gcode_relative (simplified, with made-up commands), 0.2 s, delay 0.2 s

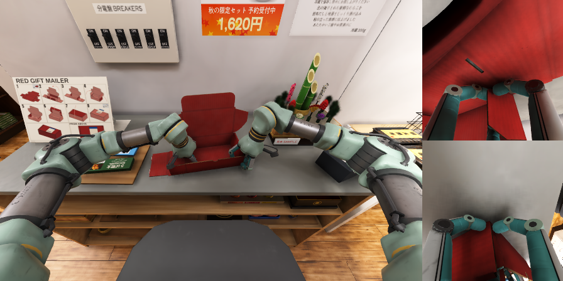R 501 -122 9, -4 26 -96, -63 74 23, 17, tips 0 -22 132, 11 3 130, -13 11 132. L 550 95 0, 33 -9 -94, -4 99 -11, 6, tips 0 9 127, -1 -11 128, -12 -5 133. Base. Head 0 42. Camera 108 0 498, 74 0 -67, 0 -100 0

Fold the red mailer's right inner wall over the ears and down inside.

T1 G91 G1 X1.0 Y0.1 Z-1.6 A-4.1 B-0.6 C0.1 S2.6
T1 M100 (thumb) 0.0 -0.9 -0.2
T1 M100 (index) 1.1 0.2 0.2
T1 M100 (middle) -1.8 -0.1 1.3
T2 G91 G1 X0.0 Y0.0 Z0.0 A0.0 B0.0 C0.0 S10.6
T2 M100 (thumb) 0.0 2.8 1.4
T2 M100 (index) 2.4 -0.3 1.5
